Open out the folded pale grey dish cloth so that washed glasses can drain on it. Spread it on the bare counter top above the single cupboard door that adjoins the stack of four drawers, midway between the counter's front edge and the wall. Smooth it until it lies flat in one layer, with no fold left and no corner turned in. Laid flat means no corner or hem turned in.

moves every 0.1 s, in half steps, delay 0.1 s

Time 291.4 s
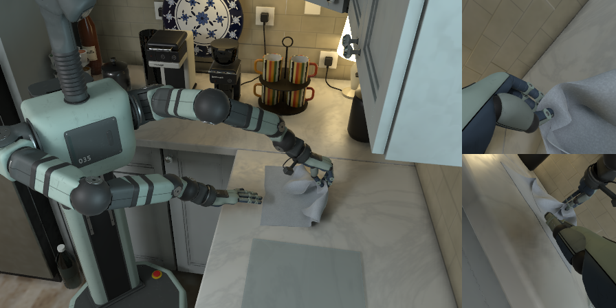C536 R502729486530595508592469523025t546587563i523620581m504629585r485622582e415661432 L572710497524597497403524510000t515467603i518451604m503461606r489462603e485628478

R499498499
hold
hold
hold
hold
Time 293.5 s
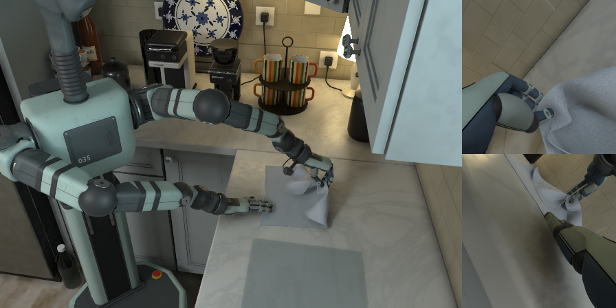C536 R509735484530595508592469524025t546587563i523620581m504630585r485622582e417669438 L572709497524597497404525510000t515467603i518451604m503461606r489462603e485628477

Rm499499502
hold
Rm499498502
Rm500499501
R497502500m500498502e493526499 L500498500
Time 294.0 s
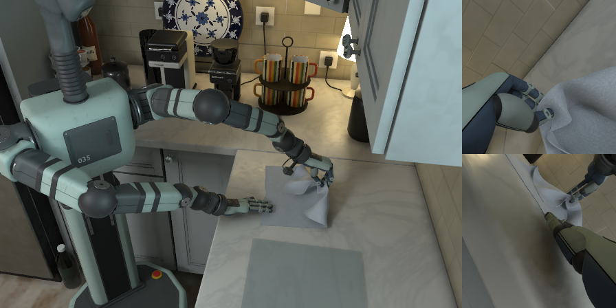C536 R509735484530595508592469524026t546587563i523621581m504630584r485622581e417669438 L572709497524597497404525510000t515467603i518451604m503461606r489462603e485628477

R497504500m500497503 L506500500500500497500
Ri500499501m500496504r500499501 L511500497
L520502497500498494500
R496504502 L524504498498498493500
Rm499496505 L518502498
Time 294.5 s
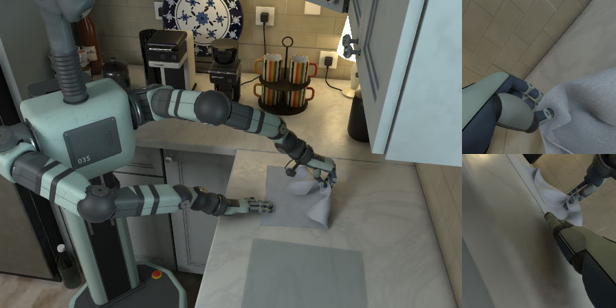C536 R509735484531595508592468524026t546587563i523621581m504630584r485622581e416672437 L575710496527596498404527509000t515467603i518451604m503461606r489462603e487630478

R494506500i500499502 L510500498500500497500m500504498
Rm500495506r500498502 L501498499t499500500i500499500m500498499r500495500
Lt498505501i500496501m500489500r500490500
Ri500499501m500494507 Lt498508501i500495501m500486500r500488500
Lt498508502m500488500r500492500
